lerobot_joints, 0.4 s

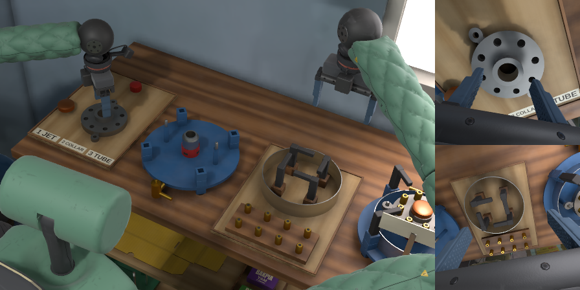R joints 131 52 -101 101 -61 106 -129, 678 -297 258, 0 0 -100, 0 -100 0, 110. L joints 123 64 -103 123 111 -96 19, 596 311 71, 0 0 -100, -63 -77 0, 68. Torso joints 329. Camera -453 -546 1188, 65 32 -69, 47 -88 4
{"right_j1.pos": 131.4, "right_j2.pos": 51.9, "right_j3.pos": -100.8, "right_j4.pos": 101.2, "right_j5.pos": -60.8, "right_j6.pos": 106.3, "right_j7.pos": -128.9, "right_grip.pos": 100, "left_j1.pos": 122.9, "left_j2.pos": 64.2, "left_j3.pos": -103.2, "left_j4.pos": 123.1, "left_j5.pos": 110.6, "left_j6.pos": -96.1, "left_j7.pos": 19.1, "left_grip.pos": 62, "t1.pos": 328.5}

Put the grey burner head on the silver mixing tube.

{"right_j1.pos": 131.4, "right_j2.pos": 51.9, "right_j3.pos": -100.8, "right_j4.pos": 101.2, "right_j5.pos": -60.8, "right_j6.pos": 106.3, "right_j7.pos": -128.9, "right_grip.pos": 100, "left_j1.pos": 122.3, "left_j2.pos": 64.2, "left_j3.pos": -103.3, "left_j4.pos": 123.4, "left_j5.pos": 110.0, "left_j6.pos": -95.6, "left_j7.pos": 19.3, "left_grip.pos": 62, "t1.pos": 328.5}
